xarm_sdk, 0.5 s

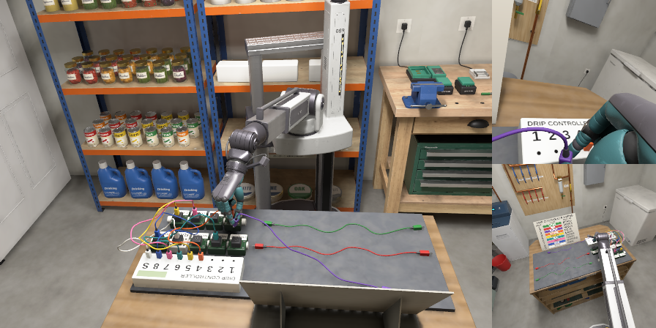R 756 -342 151, 29 11 -95, 65 -75 11, 0, tips 15 40 120, 17 61 122, 7 32 70, -8 29 64, -17 31 56. Base. Camera 1678 -335 925, -84 4 -54, 9 99 -7
arm.set_servo_cartesian([755.5, -341.7, 151.2, 173.3, -16.9, 42.9])
arm.set_gripper_position(0)
arm.move_thumb(15.4, 39.6, 120.4)
arm.move_index(16.8, 60.9, 122.0)
arm.move_middle(7.1, 32.1, 69.9)
arm.move_ring(-8.0, 28.9, 64.0)
arm.move_little(-17.0, 31.3, 56.1)
base.move(0.0, 0.0, 0.0)

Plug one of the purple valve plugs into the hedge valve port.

arm.set_servo_cartesian([739.9, -346.5, 106.0, 179.4, -34.0, 33.3])
arm.move_thumb(20.6, 66.9, 105.2)
arm.move_index(21.7, 29.1, 107.3)
arm.move_middle(7.1, 32.0, 70.5)
arm.move_ring(-8.2, 29.1, 62.4)
arm.move_little(-16.5, 31.3, 56.8)
base.move(0.0, 0.1, 0.0)
